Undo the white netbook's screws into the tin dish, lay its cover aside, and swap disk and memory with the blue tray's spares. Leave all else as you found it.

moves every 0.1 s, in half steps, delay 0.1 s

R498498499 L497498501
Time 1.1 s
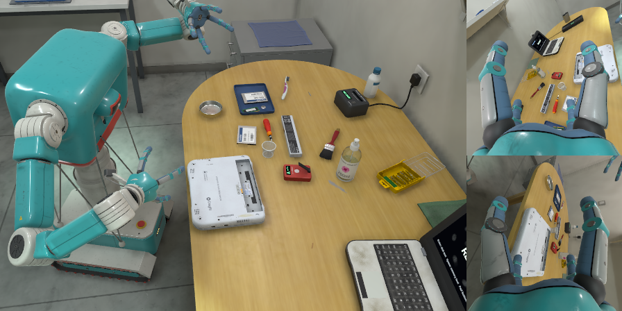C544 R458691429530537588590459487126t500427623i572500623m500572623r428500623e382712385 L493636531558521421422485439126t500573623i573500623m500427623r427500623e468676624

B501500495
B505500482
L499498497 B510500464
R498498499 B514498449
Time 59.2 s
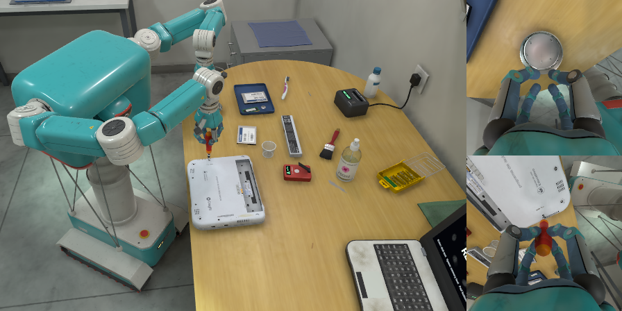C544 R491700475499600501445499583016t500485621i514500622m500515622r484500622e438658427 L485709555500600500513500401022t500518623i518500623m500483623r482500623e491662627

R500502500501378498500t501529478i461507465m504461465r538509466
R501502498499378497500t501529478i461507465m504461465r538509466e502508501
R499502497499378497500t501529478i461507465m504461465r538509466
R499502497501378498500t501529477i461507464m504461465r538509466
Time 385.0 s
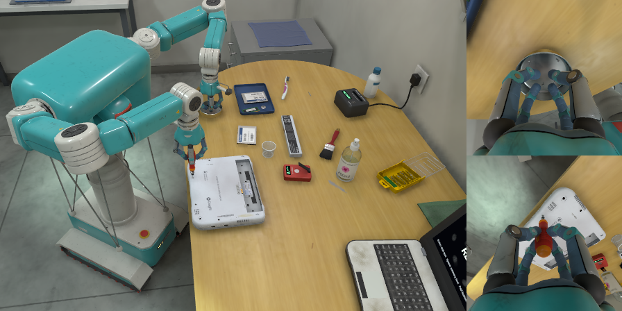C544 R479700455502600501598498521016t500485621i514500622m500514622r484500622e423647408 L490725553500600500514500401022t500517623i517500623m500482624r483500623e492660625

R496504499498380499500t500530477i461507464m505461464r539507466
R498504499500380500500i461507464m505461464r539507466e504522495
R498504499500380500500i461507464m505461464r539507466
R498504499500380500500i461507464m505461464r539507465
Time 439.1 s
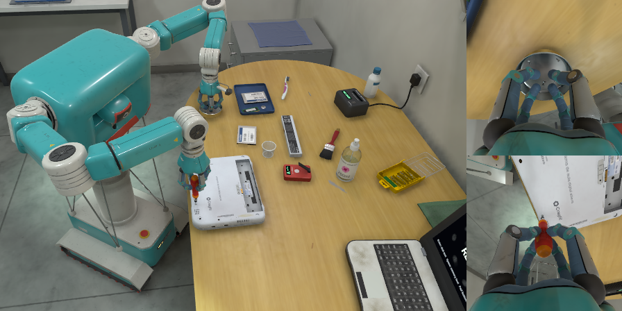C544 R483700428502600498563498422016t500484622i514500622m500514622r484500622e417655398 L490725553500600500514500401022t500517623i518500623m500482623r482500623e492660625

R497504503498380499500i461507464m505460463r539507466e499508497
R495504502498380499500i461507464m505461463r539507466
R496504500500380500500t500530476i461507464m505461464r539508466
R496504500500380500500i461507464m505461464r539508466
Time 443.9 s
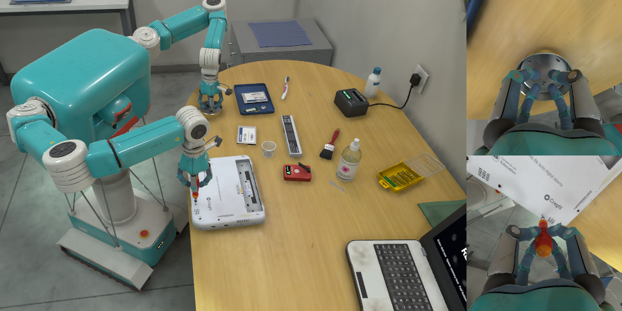C544 R483700428499600498487498401016t500484621i514500622m500514622r484500622e417652399 L490725553500600500514500401022t500517623i518500623m500482623r482500623e492660625

R498496499500532500500i461507464m505460463r539508466e499492502
Rt500526481i465508471m506464469r536509472
Rt500523485i470509478m507469477r530510479
R497498501i470509478m506467474r530510479
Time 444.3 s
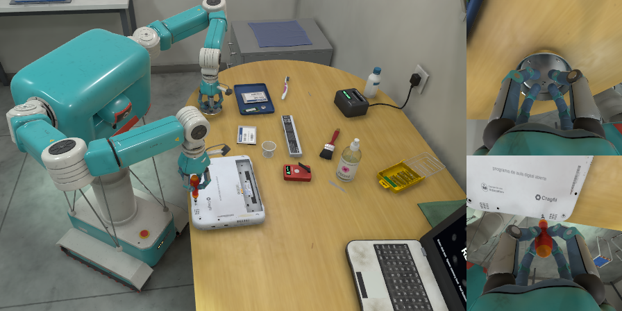C544 R483700427499600498454498411016t500484622i514500622m500514622r484500622e417651400 L490725553500600500514500401022t500517623i518500623m500482623r482500623e492660625

R497500501i470509478m506464470r530510479
R499502502i470509478m506464470r530510479
R499504502i470509478m506465471r530510479
R497504501500498500500i470509478m506465471r530510479
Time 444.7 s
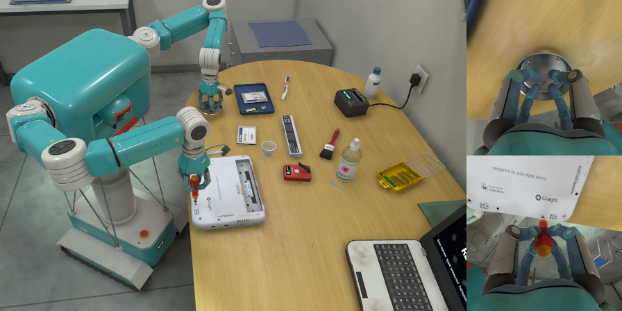C544 R483700428499600498454498411017t500484622i514500622m500514622r484500622e417651399 L490725553500600500514500401022t500517623i518500623m500482623r482500623e492660625

R497504501500462500500t500524483i468508475m506463468r532509477
R499506502500414500500t500527481i465508471m505461464r535508473
R499506502500388500500t500529478i462507466m504459459r538508468
R499504502500380500500t500530476i461506464m505459460r539507466e501508498
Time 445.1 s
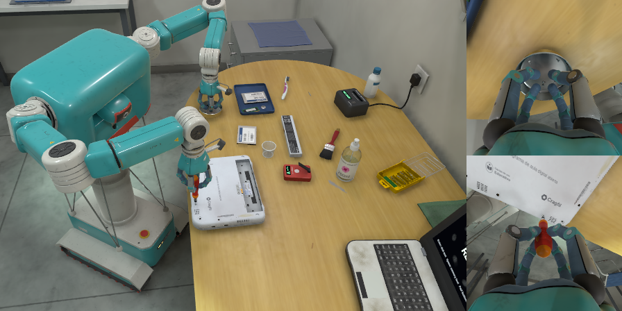C544 R483700428500600498492498400017t500484622i514500622m500514622r484500622e417652399 L490725553500600500514500401022t500517623i518500623m500482623r482500623e492660625

R499504502498380499500i461506464m505460463r539507466
R499504504498380499500i461507464m505461465r539507466
R497504503500380500500i461507464m505461465r539507466
R497504501500380500500i461507464m505460463r539507466
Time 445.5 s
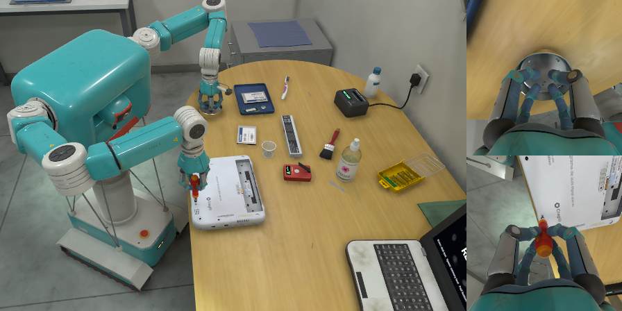C544 R483700428502600498571497430016t500485621i514500622m500514622r484500622e417654398 L490725553500600500514500401022t500517623i518500623m500482623r482500623e492660625

R497504501500380500500i461507464m505460463r539507466e496510494
R496504500500378500500i461507464m505460463r539507466
R496504500500380500500i461507464m505461464r539508466
R496504500500380500500i461507464m505461464r539508466
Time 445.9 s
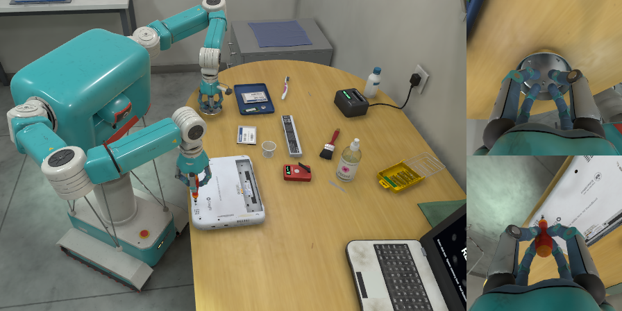C544 R482700429503600500600497509016t500485621i514500622m500514622r484500622e416656398 L490725553500600500514500401022t500517623i518500623m500482623r482500623e492660625

R497504501500380500500i461507464m505461463r539508466e499508497
R496504500498380499500i461507464m505460463r539508466
R496504499498380499500t500530477i461507464m505461463r539508466
R496504499500380500500i461507464m505461464r539508466
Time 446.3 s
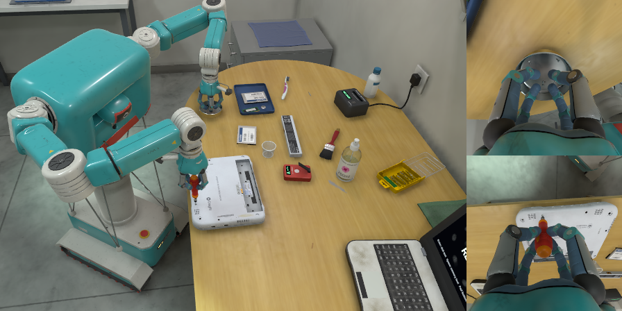C544 R482700429502600501557498582016t500485621i514500622m500514622r484500622e416658397 L490725553500600500514500401022t500517623i518500623m500482623r482500623e492660625

R498504499500380500500i461507464m505461464r539508466
R498504499500380500500i461507464m505460463r539508466e504508501
R498504499500380500500i461507464m505460463r539508466
R498504499500380500500i461507464m505460463r539508466
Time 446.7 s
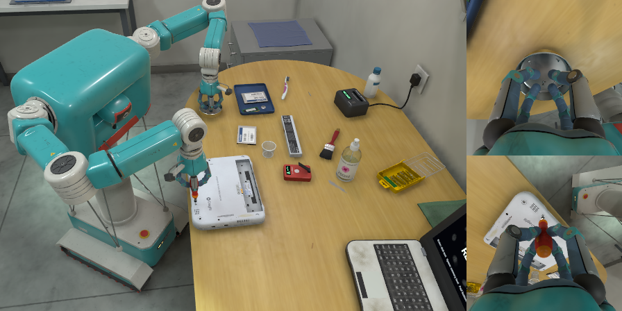C544 R482700428500600502474498597016t500485621i514500622m500514622r484500622e417660397 L490725553500600500514500401022t500517623i518500623m500482623r482500623e492660625

R498504499500378500500i461507464m505461464r539508466e502508501
R499504497500380500500i461507464m505461464r539508466
R501504498500380500500i461507464m505461463r539508465
R500504500500384500500i461507464m505460463r539508465
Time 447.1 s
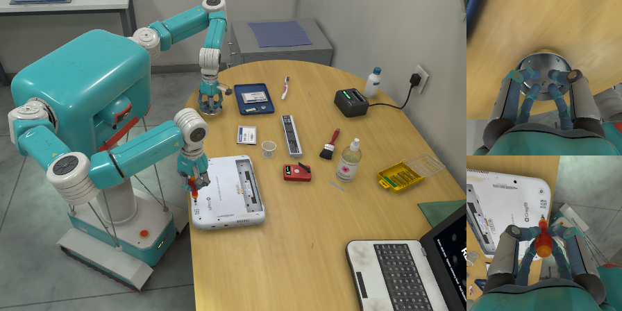C544 R482700428498600501409498542016t500485621i514500622m500515622r484500622e418661398 L490725553500600500514500401022t500517623i518500623m500482623r482500623e492660625

R500504500500418500500i461507464m505461463r539508465e500504500
R499504502500464500500i461507464m505461463r539508465
R497504501500490500500i461507464m505461464r539508466
Ri461507464m505461464r539508466
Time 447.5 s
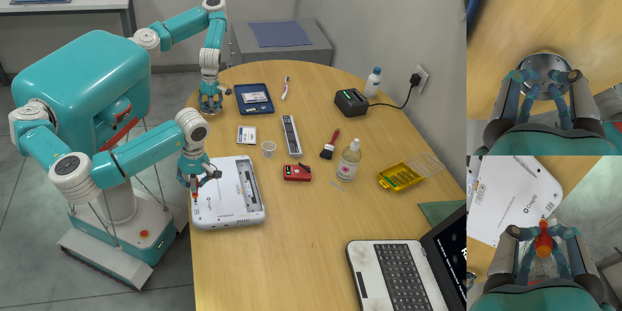C544 R482700428498600500400498497016t500485621i514500622m500514622r484500622e419662398 L490725553500600500514500401022t500517623i518500623m500482623r482500623e492661625

Ri461507464m505461463r539508465
Ri461507464m505460463r539508465
R498500499i461507464m505461463r539508465
R498496499500502500500i461507464m505461463r539508465
R497494501500538500500t500529477i461507464m505461463r539508465
R497494503500584500500i461507464m505460462r539508465
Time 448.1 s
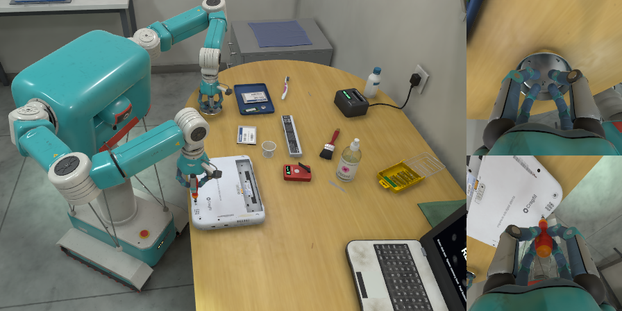C544 R482700428498600500400498497016t500485621i514500622m500514622r484500622e418661398 L490725553500600500514500401022t500517623i518500623m500482623r482500623e492661625

R497494503502610501500t500526482i465508471m506464469r536509472
R497496501502618501500t500525483i467508474m506466473r533509475e498490499
R499496502499618502500t500527480i464508469m505461465r537509470
R499496504499616502500t500530477i461507464m504458456r539508465
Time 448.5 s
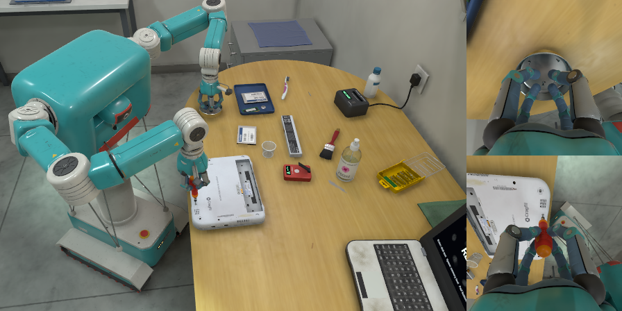C544 R482700428499600502423497564017t500484621i514500622m500515622r484500622e418661398 L490725553500600500514500401022t500517623i518500623m500482623r482500623e492660625

R499500504500616500500i461507464m504458458r539508465
R499496502500618500500i461507464m505461463r539508465e493490495
R499496504500618500500i461507464m505462465r539508465
R500496504499618502500i461507464m505461464r539508466
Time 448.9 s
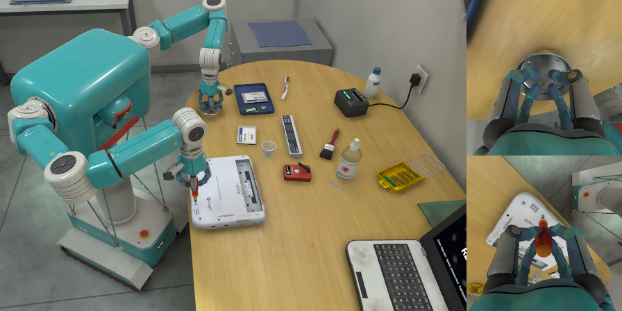C544 R482700429501600502499498600016t500484621i514500622m500514622r484500622e417659397 L490725553500600500514500401022t500517623i518500623m500482623r482500623e492660625

R500494500500618500500i461507464m505460462r539508466
R500498500500618500500i461507464m505460461r539508465e496488500
R502498501502618501500i461507464m505460462r539508465
R501496503502618501500i461507464m505461463r539508465
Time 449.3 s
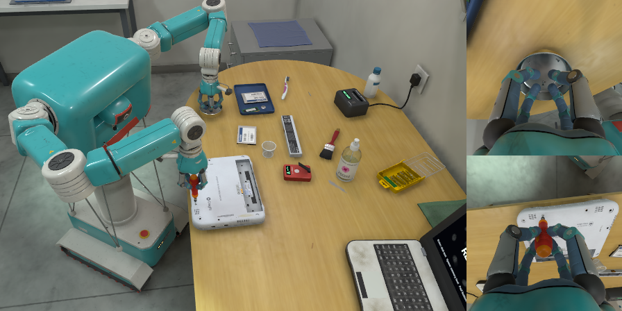C544 R482700429502600501576498565016t500484621i514500622m500514622r484500622e416657397 L490725553500600500514500401022t500517623i518500623m500482623r482500623e492661625

R500498500499618502500i461507464m505461463r539508465e502488505
R500496500499618502500i461507464m505460462r539508465
R500496500500618500500i461507464m505460462r539508465
R501498498500620500500i461507464m505460462r539508465
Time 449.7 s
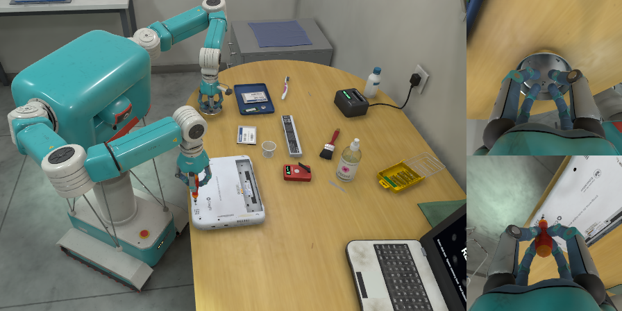C544 R483700429502600499599498484016t500484621i514500622m500514622r484500622e417655398 L490725553500600500514500401022t500517623i518500623m500482623r482500623e492660625

R501498498500618500500i461507464m505460463r539508465e500488504
R498496499500618500500i461507464m505460463r539508465
R496494499500618500500i461507464m505460462r539508465
R498496499500618500500i461507464m505460462r539508465e500488504
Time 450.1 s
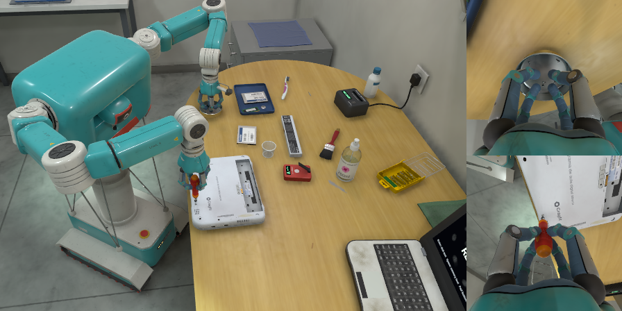C544 R483700428501600498550498414016t500484621i514500622m500514622r484500622e417653399 L490725553500600500514500401022t500517623i518500623m500482623r482500623e492661625

R498498499499618502500i461507464m505460462r539508465
R498496499500616500500i461507464m505460463r539508465
R498498499500580500500i461507464m505460463r539508465
R498496499500532500500i461507465m505460463r539508466
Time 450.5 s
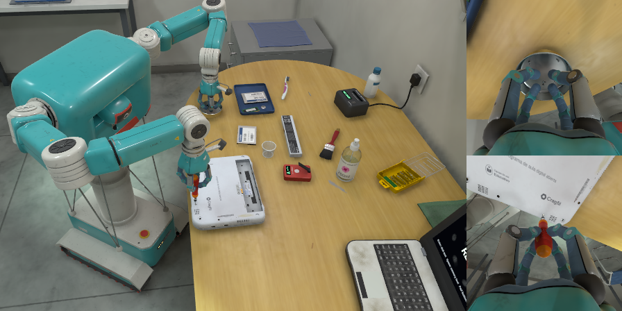C544 R483700428499600498467498406016t500484621i514500622m500514622r484500622e417651400 L490725553500600500514500401022t500517623i518500623m500482623r482500623e492660625

Rt500526482i465508471m506464469r536509472
Rt500523486i470509478m507469477r530510480
Ri470509478m506467474r530510479
R497500501i470509478m506464470r530510479
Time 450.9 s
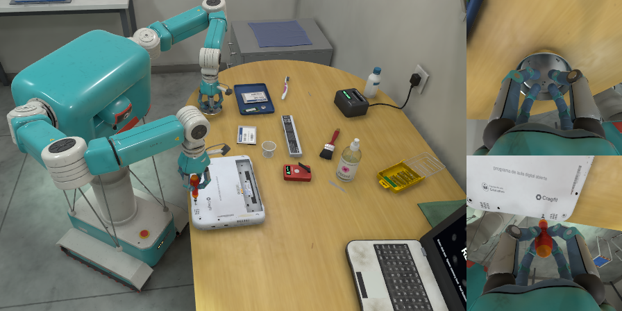C544 R483699428498600498454498411017t500484622i514500622m500515622r484500622e417650400 L490725553500600500514500401022t500517623i518500623m500482623r482500623e492660625

R497502501i470509478m506464470r530510479
R498504499i470509478m506465471r530510479
R498506499500498500500i470509478m506465471r530510479
R500506500500462500500t500526482i467508474m505462466r534509475e498500499
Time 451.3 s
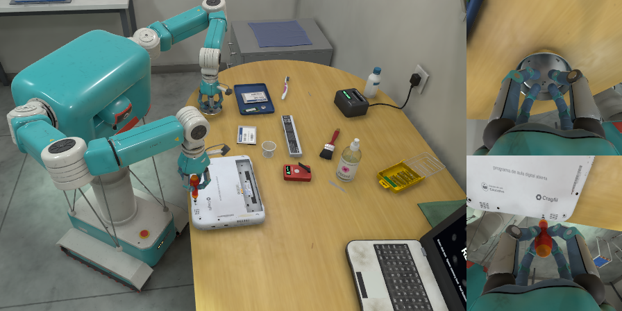C544 R482700428499600498454498411017t500484622i514500622m500514622r484500622e417651400 L490725553500600500514500401022t500517623i518500623m500482623r482500623e492660625

R499506502500414500500t500528479i464507469m505460461r537508470
R499506502500388500500t500531476i461506464m504458456r540507465
R499504502500382500500i461506464m505460460r540507465
R499504502500380500500i461507464m505461464r539507465
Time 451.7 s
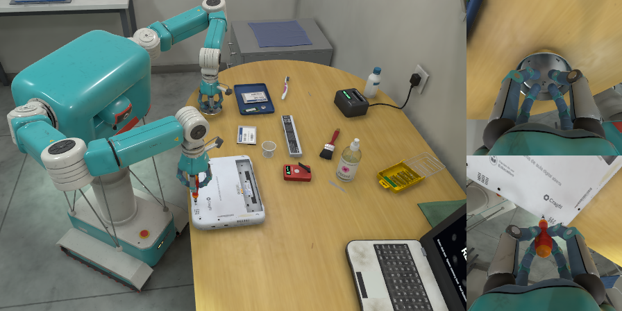C544 R483700428500600498503498400016t500484622i514500622m500514622r484500622e417652399 L490725553500600500514500401022t500517623i518500623m500482623r482500623e492661625

R499504504498382499500i461507464m505461465r539507465e498512495
R497504503500380500500i461507464m505461463r539507465
R497504501500380500500i461507464m505460462r539507466e500512496
R497504501500380500500i461507464m505460463r539507466
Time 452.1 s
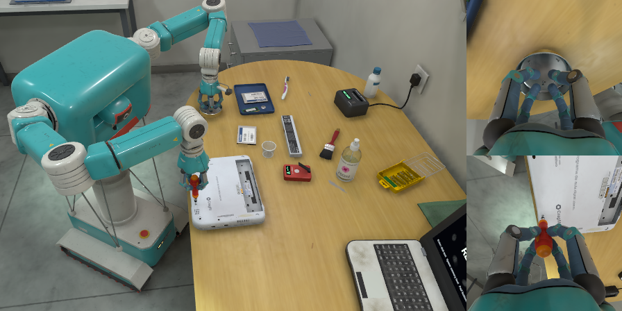C544 R483700429502600498579498438016t500484622i514500622m500514622r484500622e417654398 L490725553500600500514500401022t500517623i518500623m500482623r482500623e492661625

R495504502500380500500i461507464m505460463r539507466
R496504500500382500500i461507464m505461463r539507465e496512494
R496504500500380500500i461507464m505461463r539507465
R496504500500380500500i461507464m505460463r539507466
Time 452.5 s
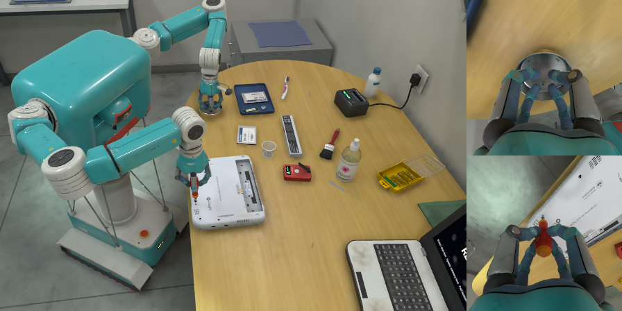C544 R482700429502600500598498520016t500484622i514500622m500514622r484500622e416656397 L490725553500600500514500401022t500517623i518500623m500482623r482500623e492660625

R497504501500380500500i461507464m505460463r539508466e501508496
R498504499500380500500i461507464m505460463r539508466
R496504499500380500500i461507464m505460463r539508466
R496504499500378500500i461507464m505461463r539508465
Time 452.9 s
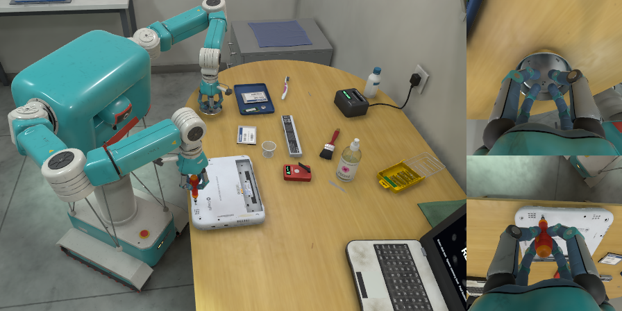C544 R482700429501600502548498588016t500484622i514500622m500514622r484500622e416658397 L490725553500600500514500401022t500517623i518500623m500482623r482500623e492661625

R498504499500380500500i461507464m505461463r539508465
R498504499500382500500i461507464m505460463r539508466e500506500
R498504499501378498500i461507465m505460463r539508466
R498504499500380500500i461507465m505460463r539508466
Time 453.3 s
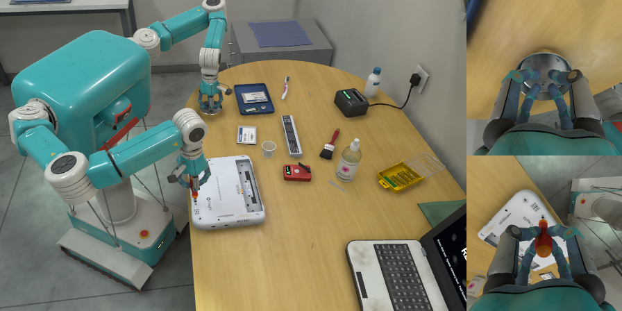C544 R482700428499600502463498593016t500484622i514500622m500514622r484500622e417660397 L490725553500600500514500401022t500517623i518500623m500482623r482500623e492660625

R500504500500380500500i461507464m505460463r539508465
R500504500500380500500i461507464m505460463r539508465
R499504497500384500500i461507464m505460463r539508465e502506501
R498504499500420500500i461507464m505461463r539508465
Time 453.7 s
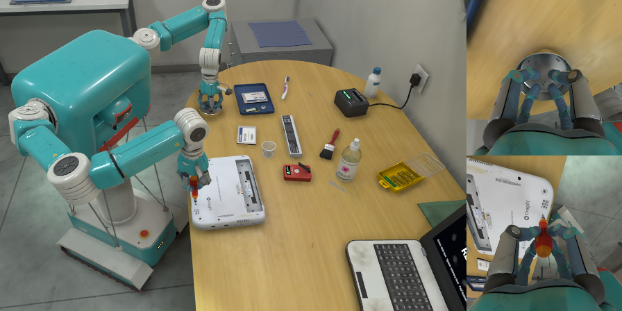C544 R482700428498600501405498531016t500484622i514500622m500514622r484500622e418662398 L490725553500600500514500401022t500517623i518500623m500482623r482500623e492660625

R499504502500464500500i461507464m505460463r539508465
Ri461507465m505460463r539508466
Ri461507465m505460463r539508466
Ri461507464m505461463r539508465
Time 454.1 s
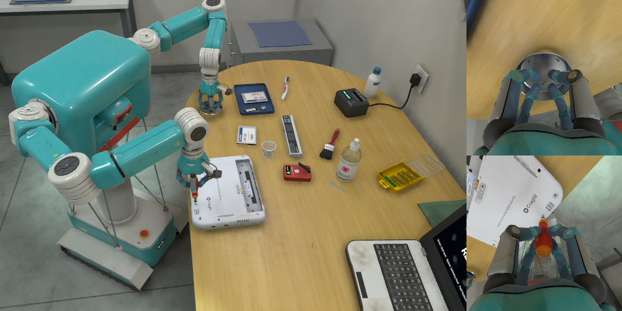C544 R482700428498600500400498496016t500484622i514500622m500514622r484500622e418662398 L490725553500600500514500401022t500517623i518500623m500482623r482500623e492661625

R498500499i461507464m505461463r539508465
R498496499500502500500i461507465m505460463r539508466
R497494501500538500500i461507465m505460463r539508466
R497494503500586500500i461507464m505460462r539508465
R497494503501610503500t500527481i465508471m506463469r536509472e494492498
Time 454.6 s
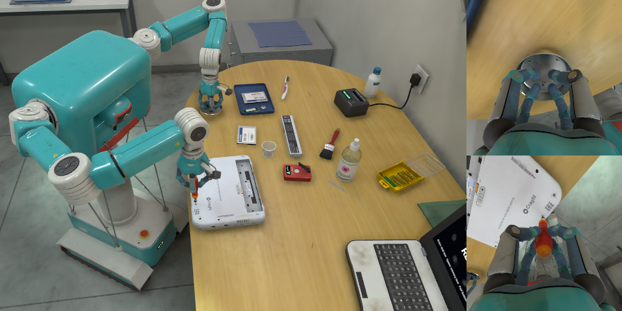C544 R482700428498600500400498507016t500484622i514500622m500514622r484500622e418661398 L490725553500600500514500401022t500517623i518500623m500482623r482500623e492661625

R497496501501616503500t500525482i467508474m506466472r533509475
R497496501500618500500t500528479i464508469m505461465r537509470
R499496504500618500500t500530476i461507464m504458456r539508465e496490499
R499496504500618500500i461507464m504458458r539508465
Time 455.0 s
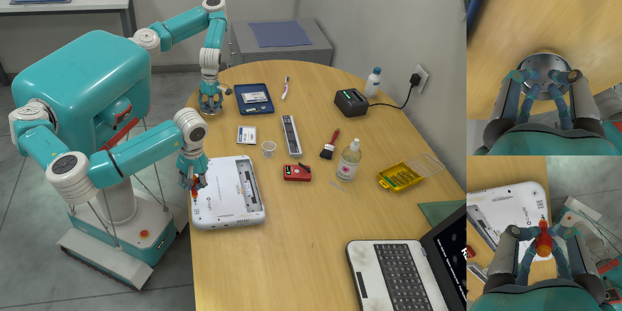C544 R481700428499600502438498579017t500484622i514500622m500514622r484500622e417660397 L490725553500600500514500401022t500517623i518500623m500482623r482500623e492661625

R499498504499618502500i461507464m505461463r539508465
R499500502499618502500i461507464m505462465r539508465
R501496503500618500500i461507465m505461464r539508466e498488499
R501496503500618500500i461507465m505460462r539508466
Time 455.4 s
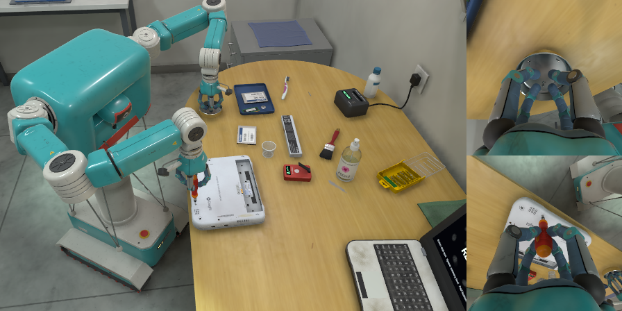C544 R482700428500600502521498598016t500484621i514500622m500514622r484500622e417659397 L490725553500600500514500401022t500517623i518500623m500482623r482500623e492660625

R499496502500618500500i461507465m505460462r539508466
R502496501500618500500i461507465m505460463r539508466e499488502 Le499500502
R500496500500618500500i461507464m505460463r539508465
R500496500500618500500i461507465m505460463r539508466
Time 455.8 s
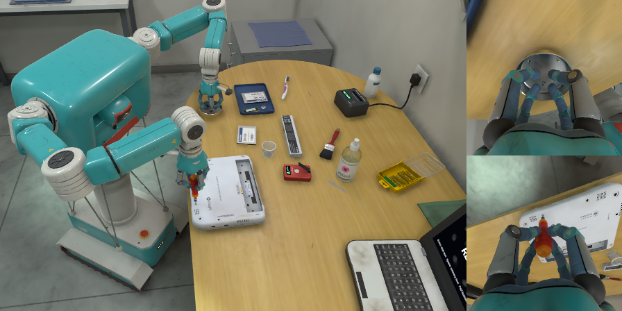C544 R482700429502600501588498547016t500484621i514500622m500514622r484500622e416656397 L490725553500600500514500401022t500517623i518500623m500482623r482500623e492660625

R500496500502618501500t500530477i461507465m505460463r539508466e502486505
R502496501502616501500i461507465m505460463r539508466
R500496500500618500500i461507465m505460463r539508466
R500498500499618502500i461507465m505460463r539508466
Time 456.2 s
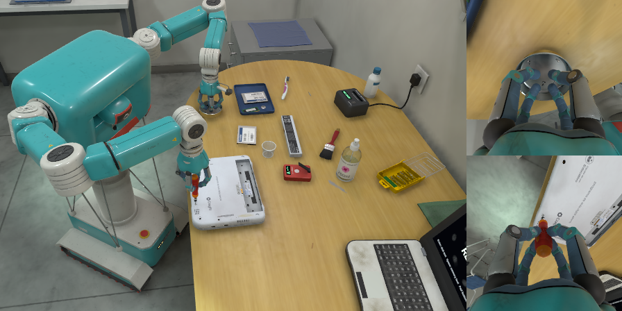C544 R483699428502600499593498463016t500484621i514500622m500514622r484500622e416654398 L490725553500600500514500401022t500517623i518500623m500482623r482500623e492660625

R499498497499618502500i461507465m505460463r539508466e500490504
R499496497500618500500i461507465m505460463r539508466
R497496497500618500500i461507465m505460463r539508466
R498498499500620500500i461507465m505460463r539508466e499488504
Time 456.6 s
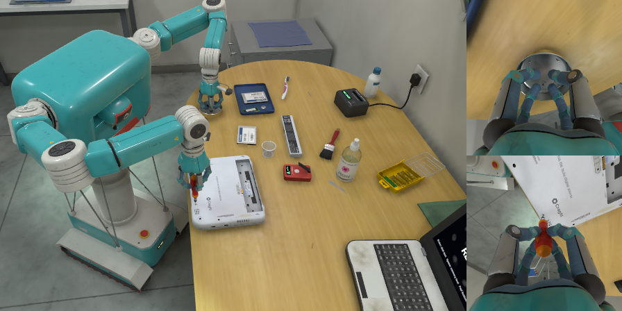C544 R483700428500600498531498405016t500484621i514500622m500514622r484500622e417652399 L490725553500600500514500401022t500517623i518500623m500482623r482500623e492660625

R498498499500616500500i461507465m505460463r539508466
R498496499500578500500i461507465m505460463r539508466
R497496501500532500500i461507465m505460463r539508466
Rt500527481i465508471m506464469r536509472
